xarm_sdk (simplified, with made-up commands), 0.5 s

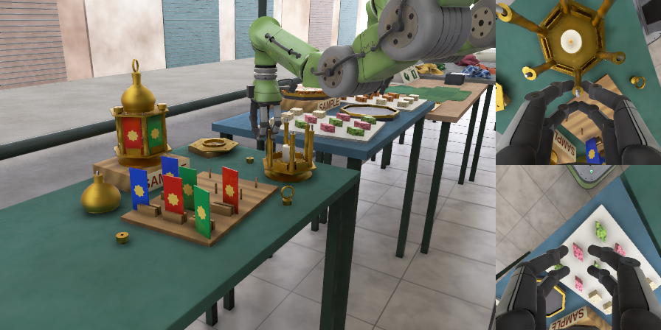R 392 -461 202, 0 0 -100, 61 79 0, 28, tips 19 -22 146, 18 22 146, -18 22 146, -18 -22 146. L 526 -18 128, 0 0 -100, -82 57 0, 7, tips 19 11 146, 18 -13 146, -18 -5 145, -18 5 145. Base. Camera -38 878 422, 54 -77 -34, -82 -57 0
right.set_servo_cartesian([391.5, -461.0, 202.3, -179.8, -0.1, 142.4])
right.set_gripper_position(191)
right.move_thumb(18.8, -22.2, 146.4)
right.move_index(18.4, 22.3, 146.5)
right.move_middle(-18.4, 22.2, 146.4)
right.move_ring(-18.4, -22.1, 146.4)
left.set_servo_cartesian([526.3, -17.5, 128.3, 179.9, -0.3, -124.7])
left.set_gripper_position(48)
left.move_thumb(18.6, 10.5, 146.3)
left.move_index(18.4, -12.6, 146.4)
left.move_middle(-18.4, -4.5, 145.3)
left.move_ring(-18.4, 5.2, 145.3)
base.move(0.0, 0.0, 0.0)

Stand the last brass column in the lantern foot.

right.set_servo_cartesian([391.4, -461.0, 202.3, -179.8, -0.1, 142.4])
right.set_gripper_position(193)
right.move_thumb(18.1, -22.6, 146.3)
right.move_index(18.4, 22.6, 146.5)
right.move_middle(-18.4, 22.9, 146.4)
right.move_ring(-18.4, -21.9, 146.4)
left.set_servo_cartesian([525.9, -17.8, 125.4, 179.9, -0.3, -124.7])
left.set_gripper_position(91)
left.move_thumb(18.6, 14.5, 146.7)
left.move_index(18.4, -15.6, 146.7)
left.move_middle(-18.4, -8.6, 146.0)
left.move_ring(-18.4, 9.2, 146.0)
base.move(0.0, 0.1, 0.0)
